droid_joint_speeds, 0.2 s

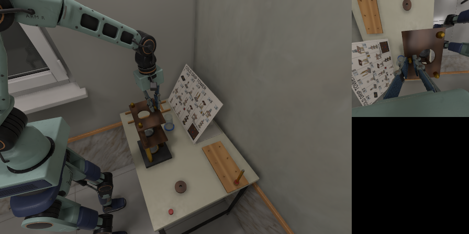R joints 6 27 28 104 -16 53 -82, 486 130 341, 0 0 -100, -94 -35 0, 17. Torso joints 442. Base. Camera 472 -429 874, 12 66 -74, 97 -23 -4

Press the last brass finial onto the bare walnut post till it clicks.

[0.02, -0.05, 0.02, 0.00, 0.03, 0.04, -0.02, 1.00, -0.001, 0.000, 0.000, 0.00]
